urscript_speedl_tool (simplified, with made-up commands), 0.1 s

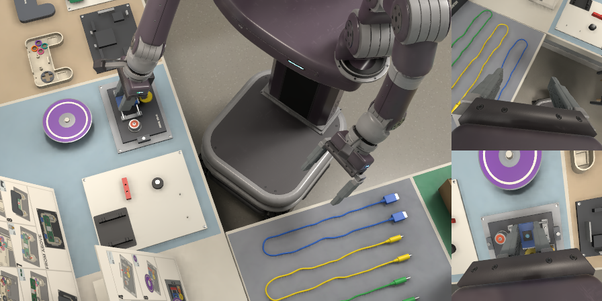R -192 1477 772, -33 94 -12, -32 1 95, 29. L 276 1416 539, -51 74 -43, -59 7 81, 94. Base. Camera 1521, 4 92 40, 100 -4 0

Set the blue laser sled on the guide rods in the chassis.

right: speedl(in_tool([-0.010, 0.004, 0.029, 0.00, 0.00, 0.00]), a=5)
right: rq_move(254)
left: speedl(in_tool([0.000, 0.000, 0.000, 0.00, 0.00, 0.00]), a=5)
left: rq_move(0)
set_base([0.000, 0.000, 0.00])
